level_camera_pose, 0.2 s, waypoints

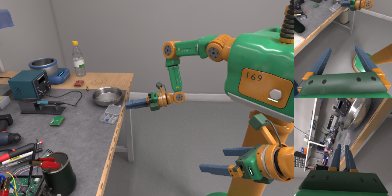R -90 500 770, -98 17 -2, 15 92 36, 12. L 174 408 370, -43 65 63, 82 -1 57, 80. Camera 545, -1 51 86, 100 1 0
R478625442402517498515592536012 L544602343457565563582499557080

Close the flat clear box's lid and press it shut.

R476630446400505505506598518012 L544602343456564563582500557080
